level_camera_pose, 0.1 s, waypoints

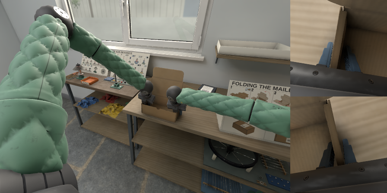R 225 543 676, 31 90 31, 89 -16 -43, 20. L 14 544 780, 4 90 43, 88 18 -45, 27. Base. Camera 1326, 0 52 85, 100 0 0
R556636419531590531589484457020 L504636445504590543588518455027 B500500500

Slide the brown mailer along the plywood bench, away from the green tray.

R558639419533589531588482456027 L503638445506589545588517456027
